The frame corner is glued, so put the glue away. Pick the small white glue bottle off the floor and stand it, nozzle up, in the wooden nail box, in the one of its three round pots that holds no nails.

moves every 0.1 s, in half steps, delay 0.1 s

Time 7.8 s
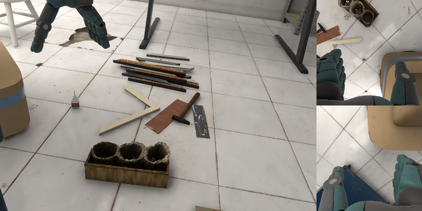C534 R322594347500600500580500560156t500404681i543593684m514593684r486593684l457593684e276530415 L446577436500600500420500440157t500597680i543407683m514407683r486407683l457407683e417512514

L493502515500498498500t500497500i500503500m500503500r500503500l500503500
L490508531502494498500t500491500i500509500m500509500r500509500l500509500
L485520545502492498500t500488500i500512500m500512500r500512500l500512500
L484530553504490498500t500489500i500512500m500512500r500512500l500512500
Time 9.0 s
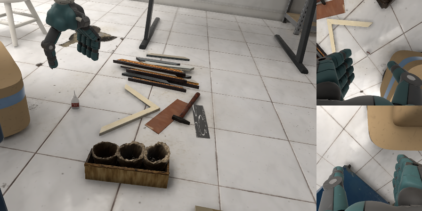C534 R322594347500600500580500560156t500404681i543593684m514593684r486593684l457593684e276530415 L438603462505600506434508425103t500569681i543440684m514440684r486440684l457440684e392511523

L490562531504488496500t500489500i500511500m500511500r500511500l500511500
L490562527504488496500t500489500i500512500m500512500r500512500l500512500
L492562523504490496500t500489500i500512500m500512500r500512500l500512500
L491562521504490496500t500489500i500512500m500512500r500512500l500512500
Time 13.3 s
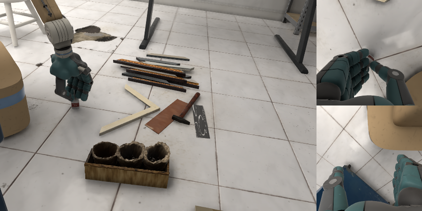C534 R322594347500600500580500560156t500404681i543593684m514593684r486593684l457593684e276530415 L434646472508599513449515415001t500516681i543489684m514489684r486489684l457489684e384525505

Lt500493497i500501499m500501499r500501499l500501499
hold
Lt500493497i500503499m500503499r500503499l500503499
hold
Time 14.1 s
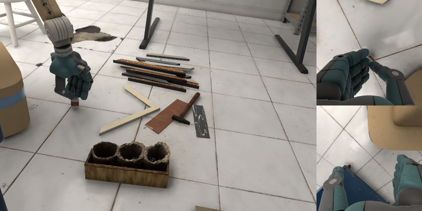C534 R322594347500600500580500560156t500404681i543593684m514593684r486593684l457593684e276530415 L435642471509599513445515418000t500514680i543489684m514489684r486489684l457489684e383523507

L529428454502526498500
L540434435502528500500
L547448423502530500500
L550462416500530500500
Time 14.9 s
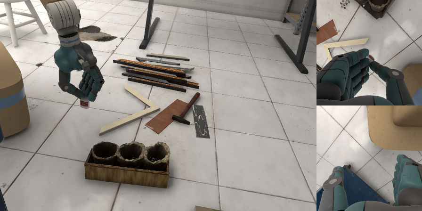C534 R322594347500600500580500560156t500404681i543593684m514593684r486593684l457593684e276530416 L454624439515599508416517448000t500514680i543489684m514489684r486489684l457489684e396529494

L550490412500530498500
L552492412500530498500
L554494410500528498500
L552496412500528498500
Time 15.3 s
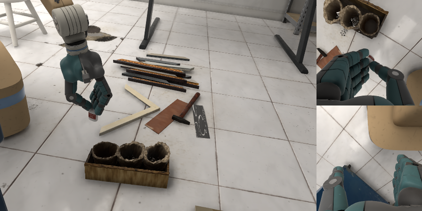C534 R322594347500600500580500560156t500404681i543593684m514593684r486593684l457593684e276530416 L465623420517598506407518468000t500514680i543489684m514489684r486489684l457489684e406532479

L552496412500530498500
L552498412500530498500
L550500414500528498500
L539500431500522498500
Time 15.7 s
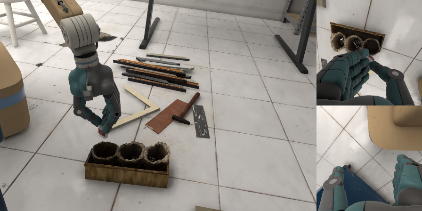C534 R322594347500600500580500560156t500404681i543593684m514593684r486593684l457593684e276530416 L477624401519598502402519489000t500514680i543489684m514489684r486489684l457489684e416531461

L525498456500514498500
L513498479
L504496494498502500500
Lt500495498
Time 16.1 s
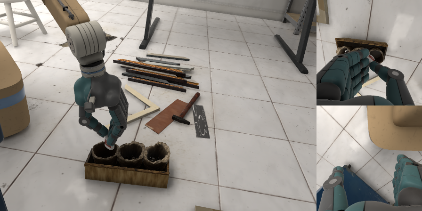C534 R322594347500600500580500560156t500404681i543593684m514593684r486593684l457593684e276530416 L480624395519598501402519496000t500514680i543489684m514489684r486489684l457489684e420530454

Lt500496499i500502499m500502499r500502499l500502499
L498498504500500498500
L497508510
L495522516
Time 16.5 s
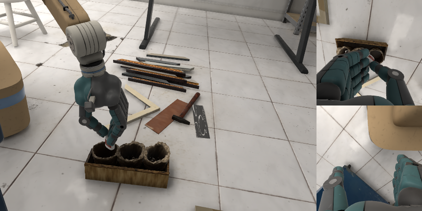C534 R322594347500600500580500560156t500404681i543593684m514593684r486593684l457593684e276530416 L480625395519598501402519496000t500515680i543489683m514489683r486489683l457489683e419530455

L497538514
L498550506
L498556500
L498552500t500495498
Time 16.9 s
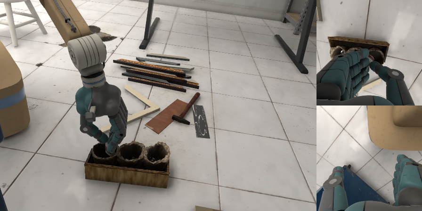C534 R322594347500600500580500560156t500404681i543593684m514593684r486593684l457593684e276530416 L480637397519598501402519496000t500515680i543489683m514489683r486489683l457489683e420529450

L498538500t500494498
L500524500i500503499m500503499r500503499l500503499
L500510502
L498504502
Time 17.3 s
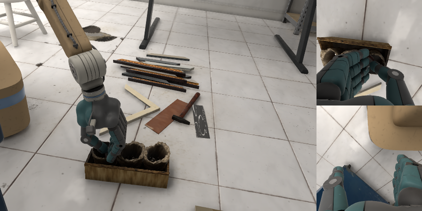C534 R322594347500600500580500560156t500404681i543593684m514593684r486593684l457593684e276530416 L480644397519598501402519496000t500514680i543489683m514489683r486489683l457489683e422527444

Lt500495498i500502499m500502499r500502499l500502499
Lt500496498
hold
Lt500495498
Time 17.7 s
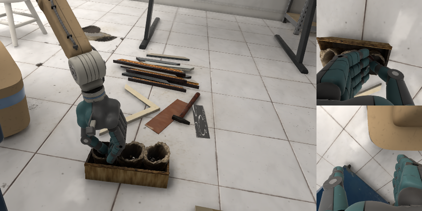C534 R322594347500600500580500560156t500404681i543593684m514593684r486593684l457593684e276530416 L480644397520598501402520496000t500514680i543489683m514489683r486489683l457489683e422527443

Lt500494498m500503499r500503499
hold
hold
hold
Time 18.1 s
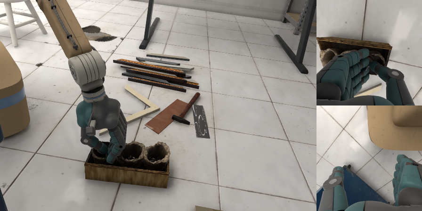C534 R322594347500600500580500560156t500404681i543593684m514593684r486593684l457593684e276530416 L480644397520598501402520496000t500514680i543489683m514489683r486489683l457489683e422527443

hold
hold
hold
Lt500497499i500501500m500501500r500501500l500500499
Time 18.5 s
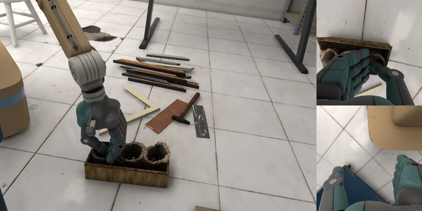C534 R322594347500600500580500560156t500404681i543593684m514593684r486593684l457593684e276530416 L480644397520598501402520496000t500514680i543489683m514489683r486489683l457489683e422527444

Lt500503500i500496500m500496500r500496500l500496500
Lt500507500i500493500m500493500r500493500l500493500
Lt500507500i500493500m500493500r500493500l500493500
Lt500507501i500493501m500493501r500493501l500493501
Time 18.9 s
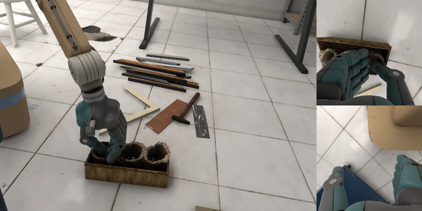C534 R322594347500600500580500560156t500404681i543593684m514593684r486593684l457593684e276530416 L480644397519598501402519496008t500518680i543485683m514485683r486485683l457485683e422527444

Lt500504501i500494501m500494501r500494501
Ll500498501
L502494500
L502488500r500499501
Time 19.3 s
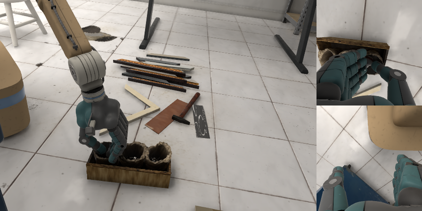C534 R322594347500600500580500560156t500404681i543593684m514593684r486593684l457593684e276530416 L480644397519598501402519496013t500520680i543481683m514481683r486481683l457481683e422527443

L500478500
L500462500i500499500m500499500r500501500l500501500
L498452502i500501500m500501500
L500446500
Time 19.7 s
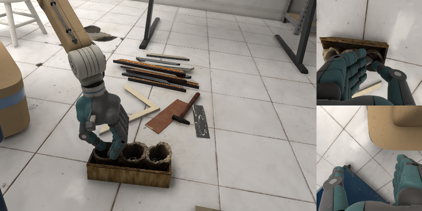C534 R322594347500600500580500560156t500404681i543593684m514593684r486593684l457593684e276530416 L480637397520598501402520496015t500521680i543480684m514480684r486480684l457480684e420529450

L498446500
L498464500
hold
hold
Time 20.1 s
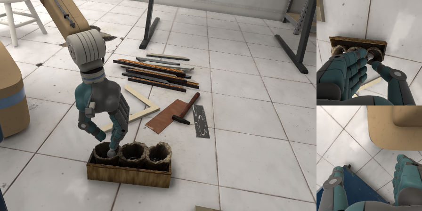C534 R322594347500600500580500560156t500404681i543593684m514593684r486593684l457593684e276530416 L480631397519598501402519496015t500522680i543481684m514481684r486481684l457481684e419530454

L500496498
hold
hold
L500468500t500505500i500495500m500495500r500495500l500495500
L500440500t500511500i500490500m500490500r500490500l500490500
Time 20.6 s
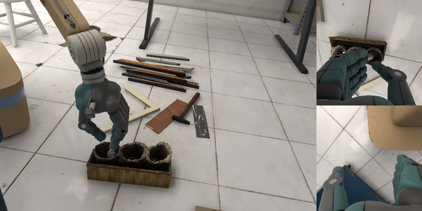C534 R322594347500600500580500560156t500404681i543593684m514593684r486593684l457593684e276530416 L480630397519598501402519496015t500522680i543481684m514481684r486481684l457481684e419530455

L500428500t500516500i500485500m500485500r500485500l500485500
L498434502t500519500i500482500m500482500r500482500l500482500
L500442500t500520500i500481500m500481500r500481500l500481500
L500454500t500516500i500486500m500486500r500486500l500486500
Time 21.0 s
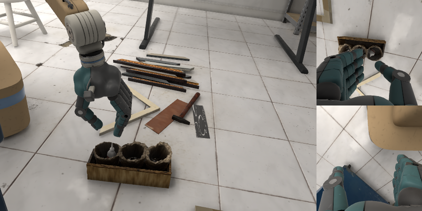C534 R322594347500600500580500560156t500404681i543593684m514593684r486593684l457593684e276530416 L480616397520598500402520496045t500536681i543465684m514465684r486465684l457465684e419530461

L500472500
hold
hold
hold
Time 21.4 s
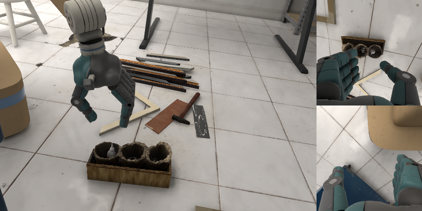C534 R322594347500600500580500560156t500404681i543593684m514593684r486593684l457593684e276530416 L480612397519598501402519496068t500548681i543455684m514455684r486455684l457455684e419530462

hold
hold
hold
hold
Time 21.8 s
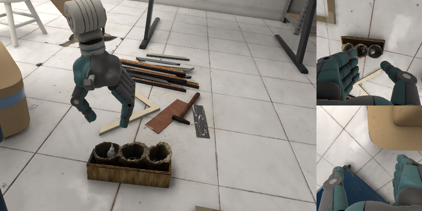C534 R322594347500600500580500560156t500404681i543593684m514593684r486593684l457593684e276530416 L480612397519598501402519496069t500549681i543454684m514454684r486454684l457454684e419530462

hold
hold
hold
hold
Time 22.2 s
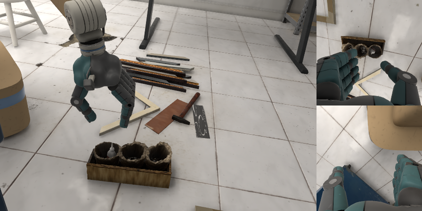C534 R322594347500600500580500560156t500404681i543593684m514593684r486593684l457593684e276530416 L480612397519598501402519496069t500549681i543454684m514454684r486454684l457454684e419530462

done
